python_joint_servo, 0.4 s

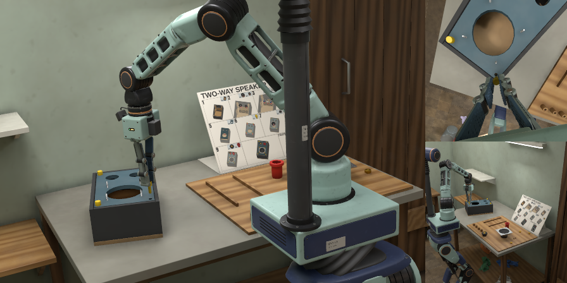R joints -69 32 -39 100 23 56 -16, 410 313 174, 0 -1 -100, 61 -79 1, 14. Torso joints 355. Base. Camera -1165 812 796, 87 -39 -31, -43 -90 -7
arm.servo_j([-1.206, 0.555, -0.677, 1.749, 0.399, 0.982, -0.283])
arm.gripper.move(0.014)
torso.move(0.355)
base.move(0.000, 0.000, 0.000)

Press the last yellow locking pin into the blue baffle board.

arm.servo_j([-1.199, 0.558, -0.667, 1.770, 0.410, 0.948, -0.294])
arm.gripper.move(0.000)
